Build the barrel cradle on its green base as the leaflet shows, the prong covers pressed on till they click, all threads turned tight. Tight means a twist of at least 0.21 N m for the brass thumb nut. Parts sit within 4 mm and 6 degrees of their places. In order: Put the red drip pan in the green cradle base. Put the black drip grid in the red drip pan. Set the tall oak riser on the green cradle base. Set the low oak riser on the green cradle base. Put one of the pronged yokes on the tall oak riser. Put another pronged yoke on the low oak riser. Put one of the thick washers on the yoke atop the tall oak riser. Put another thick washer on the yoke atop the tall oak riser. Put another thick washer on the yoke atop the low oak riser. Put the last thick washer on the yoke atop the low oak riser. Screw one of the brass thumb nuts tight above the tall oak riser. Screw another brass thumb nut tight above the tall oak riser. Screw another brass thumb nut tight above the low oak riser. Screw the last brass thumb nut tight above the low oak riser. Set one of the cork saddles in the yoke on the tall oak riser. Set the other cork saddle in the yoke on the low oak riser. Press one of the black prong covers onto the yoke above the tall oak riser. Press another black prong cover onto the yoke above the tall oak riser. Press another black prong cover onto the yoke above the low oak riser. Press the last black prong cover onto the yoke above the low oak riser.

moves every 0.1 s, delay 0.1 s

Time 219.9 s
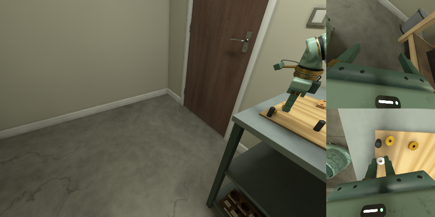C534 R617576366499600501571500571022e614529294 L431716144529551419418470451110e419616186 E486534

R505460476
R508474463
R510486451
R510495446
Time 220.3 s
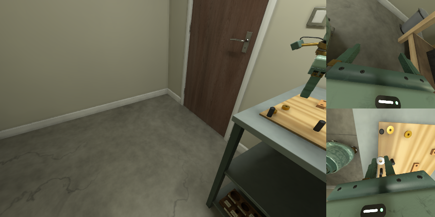C534 R620561354500600501571499571022e623527281 L431716144529551419418470451110e419616186 E486534

R509500450
R507501462499501500500
R504501474
R502500486
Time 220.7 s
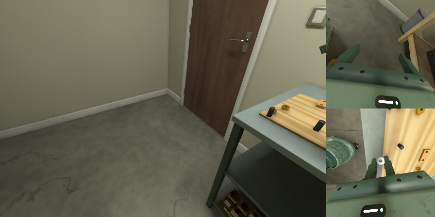C534 R623560336500600502571499570022e632535269 L431717144529551419418470451110e419616186 E486534

R501500494
hold
hold
hold
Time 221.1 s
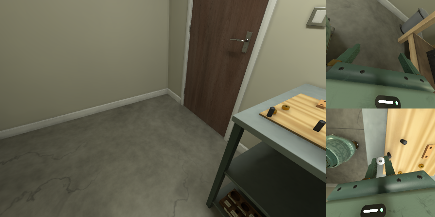C534 R623560334500600501571499570022e632536268 L431716144529551419418470451110e419616186 E486534

B500499499
B499496495
B499491489
B498486482
B497482477
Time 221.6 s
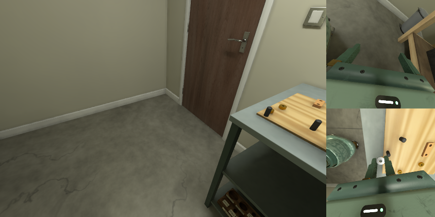C534 R624560334500600501571499570022e634536267 L431717144530551419418470451110e420616187 E486534

B496477471
B495473466
B494468460
B494465455
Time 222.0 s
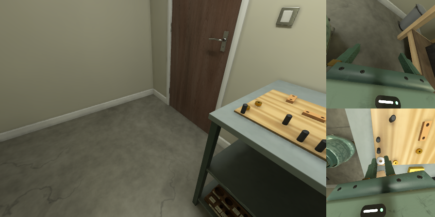C534 R624560334500600501571499570022e635536266 L431716144530551419418470451110e420616187 E486534

B493461450
B492458446
B491454442
B490452439
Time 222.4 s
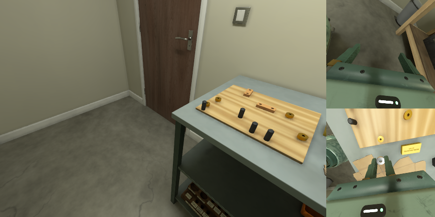C534 R624560334500600501571499570022e636536265 L431716144530551419418470451110e421616188 E486534

B490450436
B489448434
B489445431
B488444429
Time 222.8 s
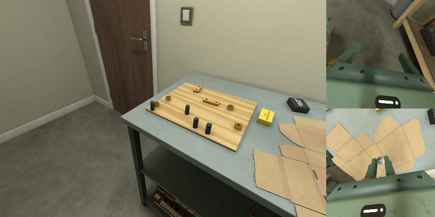C534 R624560334500600501571499570022e637536265 L431716144530551419418470451110e422616188 E486534

B488443427
B488443427
B488443428
B488444428
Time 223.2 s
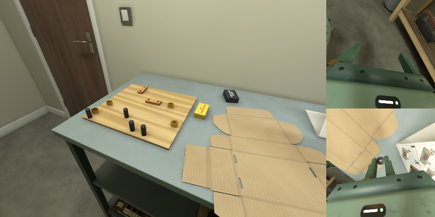C534 R623560334500600501571499570022e637536265 L430716144529551419418470451110e421616188 E486534

B488444428
B488445429
B489446432
B490448434
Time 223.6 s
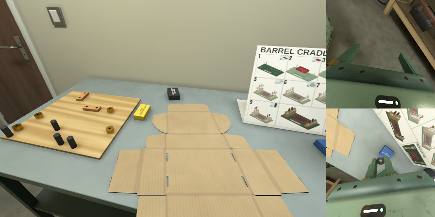C534 R623560334500600501571499570022e637536265 L430716144529551419418469451110e421616188 E486534

B490450437
B490453440
B491456444
B492459448
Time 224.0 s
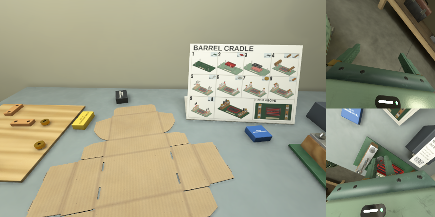C534 R623560334500600501571500570022e636536266 L430716144529551419418469451110e420616188 E486534

B493462452
B494466457
B495470461
B496474467
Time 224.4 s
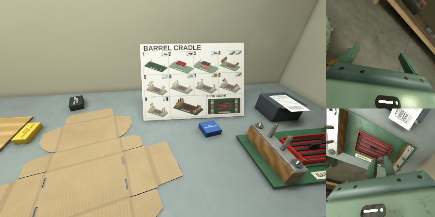C534 R623561334500600501571499570022e634536266 L430716144529551419418469451110e420616187 E486534

B496479473
B497483479
B498488485
B499492491
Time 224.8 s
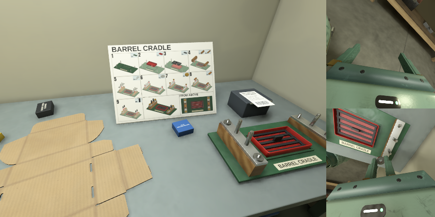C534 R623560334500600501571499570022e633536268 L430717144529551419418470451110e419616186 E486534

hold
hold
hold
hold
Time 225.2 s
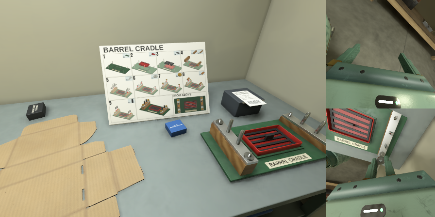C534 R623560334500600501571499570022e632536268 L431717144529551419418470451110e419616186 E486534

hold
R499499509
R498499522
R496500540
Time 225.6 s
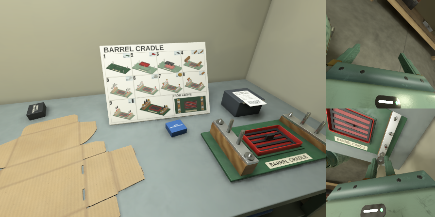C534 R623560336500600501571500570022e630533271 L431717144529551419418470451110e419616186 E486534

R495502554501501500500
R494512554
R494523546
R497533530
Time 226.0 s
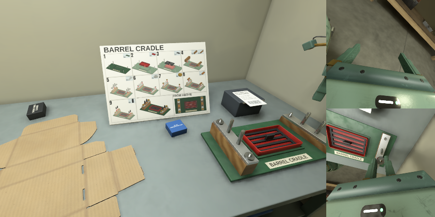C534 R621564357500600500572500569022e618526288 L431716144530551419418470451110e419616186 E486534

R499539516
R500533506501501500500
R500522501
R500510500
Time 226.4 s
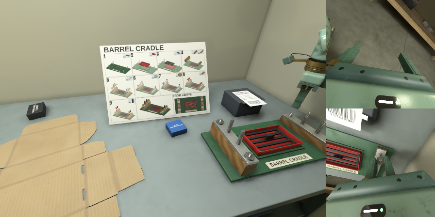C534 R620578363500600501573499569022e617532291 L431716144529551419418470451110e419616186 E486534

hold
hold
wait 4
R500501499
R501503499
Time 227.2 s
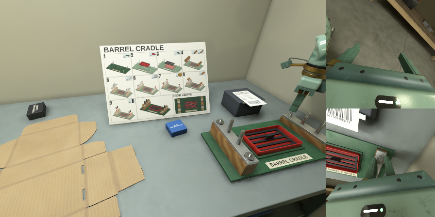C534 R620580363500600501573499569022e617533291 L431716144529551419418470451110e419616186 E486534

R501505499
R501505499
R500505499
R500505500
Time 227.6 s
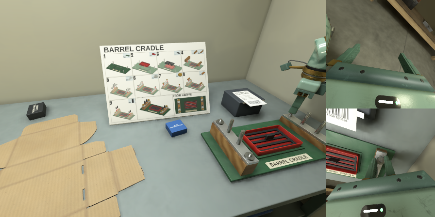C534 R621582363500600501573499569022e618534290 L431716144529551419418470451110e419616186 E486534

R500506500
R500505500
R500505499
R500505499
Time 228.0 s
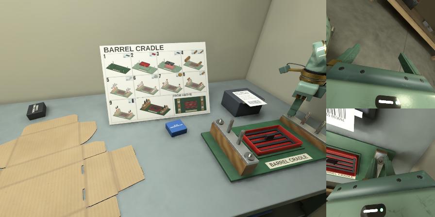C534 R621584363500600501573499569022e618535290 L431716144529551419418470451110e419616186 E486534

R500506500
R500506500
R500505500
R500503499
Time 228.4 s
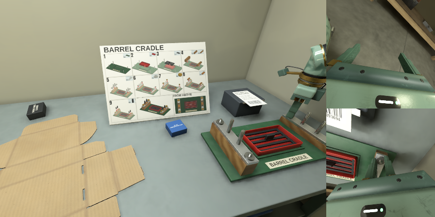C534 R621587363500600501573499569022e618536290 L431716144529551419418470451110e419616186 E486534

hold
hold
R500500500
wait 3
R500500500500500500513
hold
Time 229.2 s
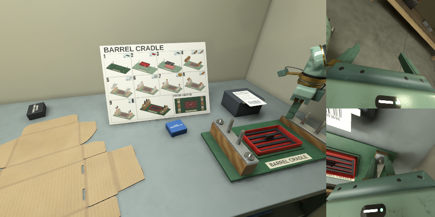C534 R621587363500600501573499569022e618536290 L431717144530551419418470451110e419616186 E486534

hold
hold
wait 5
R500494499
R500485499
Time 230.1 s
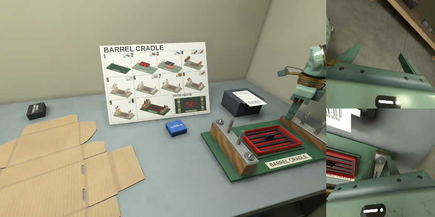C534 R621586363500600501573500569035e618536290 L431716144529551419418470451110e419616186 E486534

R499470500
R497456499
R488453496
R476459493
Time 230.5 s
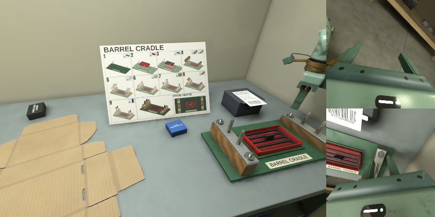C534 R618571363500600501573499569035e616529291 L431716144529551419418470451110e419616186 E486534

R461474489
R447487485
R438496483
R434499482
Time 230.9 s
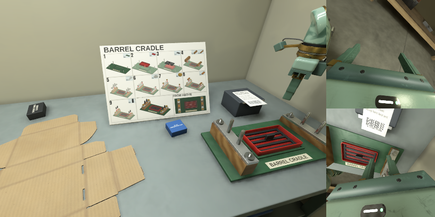C534 R598563357500600501573499569035e617526289 L431717144529551419418470451110e419616186 E486534

R433500482
R432500481500499501500
R433501481
R432500481
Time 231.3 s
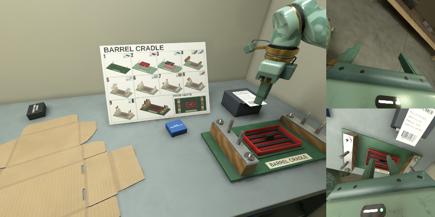C534 R570563350500600502572499569035e613526293 L431716144529551419418470451110e419616186 E486534

R432500482
R432501482
R433501481
R433500481
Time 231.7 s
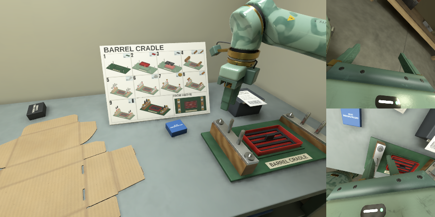C534 R542563342500600501572499569035e601524302 L431716144529551419418470451110e419616186 E486534

R432500482
R432501482
R432501482
R432501481
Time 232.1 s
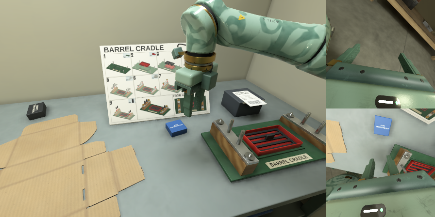C534 R514563334500600501572499569035e581523311 L431716144529551419418470451110e419616186 E486534

R432500481
R432500481
R432500481
R432501481
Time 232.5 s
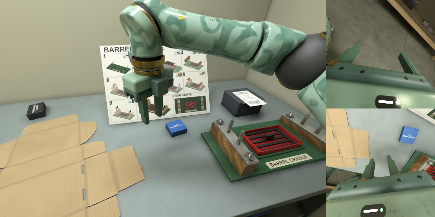C534 R486563327500600501572499569035e556521313 L431716144529551419418470451110e419616186 E486534

R431501481500499501500
R432500482
R437500483
R444500485
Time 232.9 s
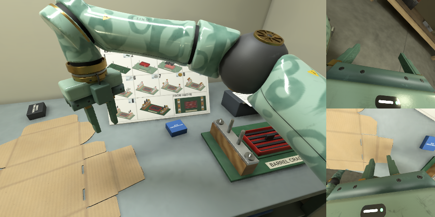C534 R459563319501600500571499570035e529521306 L431717144529551419418470451110e419616186 E486534

R457500488
R471500492
R485500496
R494500499
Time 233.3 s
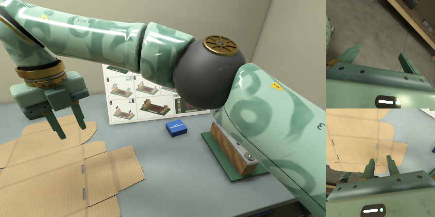C534 R445563316500600500571500570035e514521297 L431717144530551419418470451110e419616186 E486534

hold
hold
hold
B500502500
B500506500
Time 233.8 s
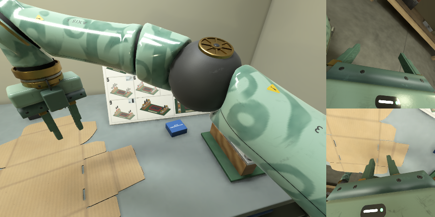C534 R445563316500600500571500570035e514521297 L430716144529551419418470451110e419616186 E486534

B500513500
B500520500
B501527500
B501533500
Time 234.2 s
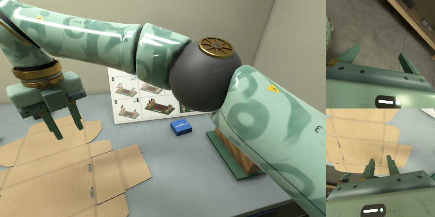C534 R445563316499600500571500570035e514521297 L430716144529551419418470451110e418616186 E486534

B501538499
B500543499
B500548500
B501552500
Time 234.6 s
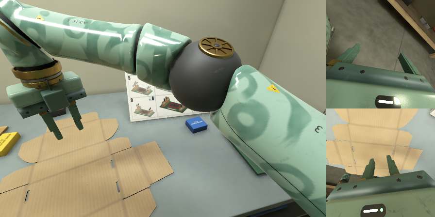C534 R445563316499600500571500570035e514521297 L430716144529551419418469451110e418616186 E486534

B501555500
B501557499
B501559499
B501560500
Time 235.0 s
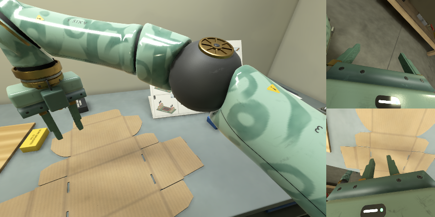C534 R445563316499600500571500570035e514521297 L431717144529551419418470451110e419616186 E486534

B501559500
B501558500
B501557499
B501555500
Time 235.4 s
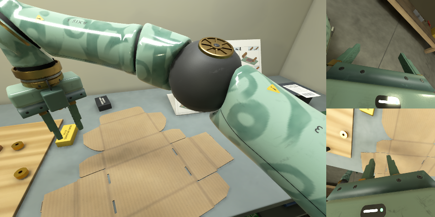C534 R445563316500600500571500570035e514521297 L431716144530551419418470451110e419616186 E486534

B501551500
B501548500
B500543500
B500538500
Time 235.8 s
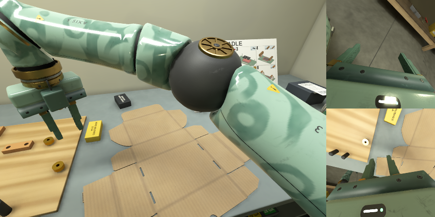C534 R445563316500600500571500570035e514521297 L431717144530551419418470451110e419616186 E486534

B500532500
B501526499
B501520500
B500514500
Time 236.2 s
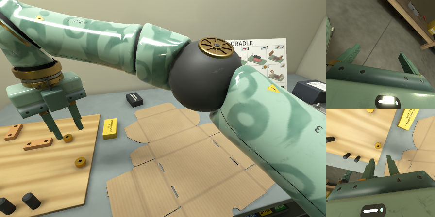C534 R445563316500600500571500570035e514521297 L431717144530551419418470451110e419616186 E486534

B500507500
hold
hold
hold
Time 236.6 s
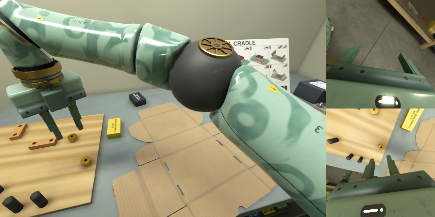C534 R445563316500600500571500570035e514521297 L431716144530551419418470451110e419616186 E486534

hold
hold
hold
R500500501500500500504
R500502502
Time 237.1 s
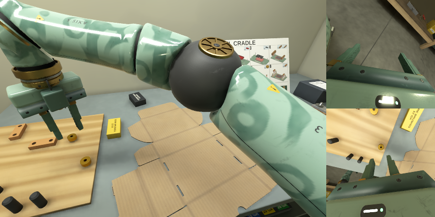C534 R445563316500600500571500570038e514521297 L431717144530551419418470451110e419616186 E486534

R500512503
R500524503500501500500
R500535502
R500539500
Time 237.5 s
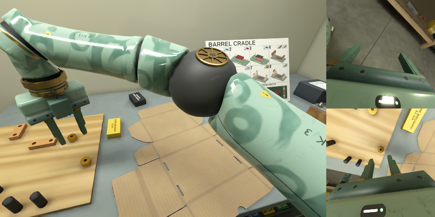C534 R445573317500600500572500569039e515527300 L431717144530551419418470451110e419616186 E486534

R500531499
R500520499
R501508499
R501502500
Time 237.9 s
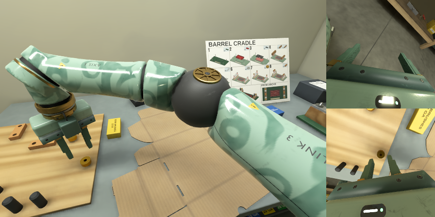C534 R445582317500600500572500569039e516532302 L431717144530551419418470451110e419616186 E486534

hold
hold
hold
R500504500
R501510500
